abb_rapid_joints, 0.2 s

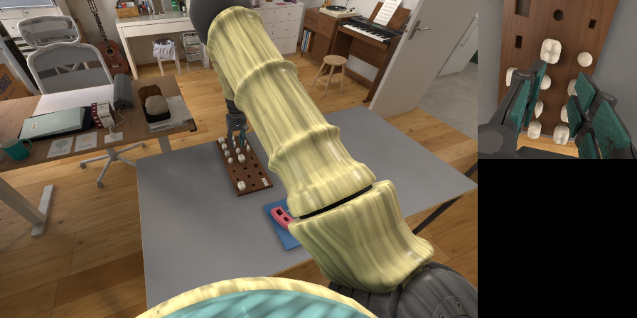R joints 116 2 -22 83 30 -40 -21, 821 -432 122, -1 0 -100, 26 97 0, 37. Torso joints 740. Base. Head -30 45. Camera 121 -42 811, 61 -35 -71, -50 -87 0
MoveAbsJ [116.3,1.8,-22.0,83.1,30.5,-39.6,-21.4], vmax, fine, tool0;
g_MoveTo 36.6;
Set_torso [739.6];
Set_base [0.0,0.0,0.0];
Set_head [-30.0,44.9];

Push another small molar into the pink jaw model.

MoveAbsJ [113.4,0.8,-21.0,78.1,29.9,-40.9,-20.4], vmax, fine, tool0;
Set_head [-30.1,44.9];
